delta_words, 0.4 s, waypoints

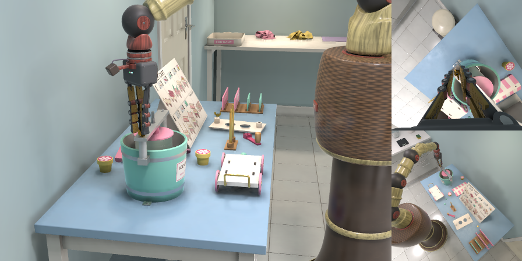R -147 415 1244, 0 100 0, -65 -1 76, 19. Base. Camera 662, 0 33 95, 100 0 0

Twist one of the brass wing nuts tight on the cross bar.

R right 1 down 2 away 1 ccw 24 open 19 B500500500
